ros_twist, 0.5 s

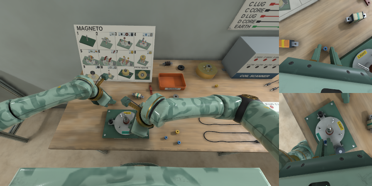R 301 32 70, 11 40 -91, 96 -28 -1, 11. L 457 151 18, 29 -31 -91, -71 -70 0, 28. Base. Head 0 55. Camera 140 0 537, 57 0 -82, 0 -100 0

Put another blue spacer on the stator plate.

right_twist: {linear: {x: -0.001, y: 0.000, z: -0.005}, angular: {x: 0.00, y: 0.00, z: 0.00}}
right_gripper: {position: 0.000}
left_twist: {linear: {x: 0.000, y: -0.001, z: -0.004}, angular: {x: 0.00, y: -0.02, z: 0.00}}
left_gripper: {position: 0.000}
cmd_vel: {linear: {x: 0.000, y: 0.000}, angular: {z: 0.000}}
head: {pan: 0.00, tilt: 0.00}
